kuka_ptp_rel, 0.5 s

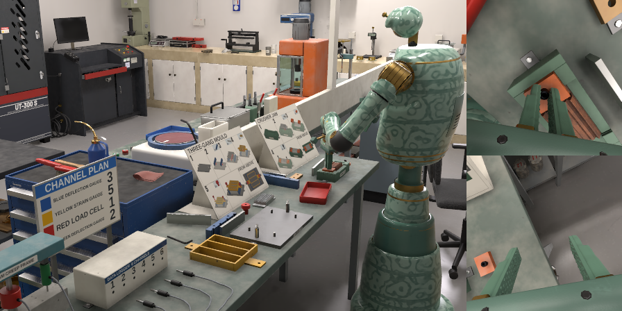R joints 38 79 -77 136 46 -78 -72, 326 -335 944, 42 -9 -90, -22 -98 0, 66. L joints 35 19 -65 100 77 -119 -35, 352 67 865, 0 0 -100, 65 -76 0, 12. Torso joints 436. Base. Camera -482 2400 1669, 47 -83 -29, -87 -49 -1

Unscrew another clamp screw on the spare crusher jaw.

R: PTP_REL {A1 0.02, A2 0.03, A3 0.01, A4 -0.01, A5 0.02, A6 0.05, A7 -0.04}
L: PTP_REL {A1 -5.17, A2 -2.74, A3 6.73, A4 0.11, A5 -2.36, A6 -5.32, A7 57.95}
L: GRIP(0.3)
